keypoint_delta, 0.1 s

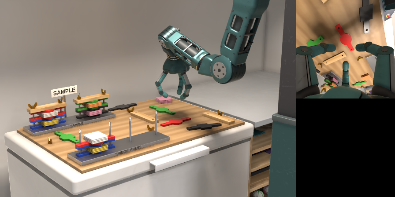R 101 499 1783, 0 100 0, -39 0 -92, 58, tips 0 -37 143, 32 19 143, -32 19 143. Base. Camera 618, 0 27 96, 100 1 0

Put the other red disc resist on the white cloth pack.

R502507500499501505496500496t500500501i500500500m500500500 B500500500
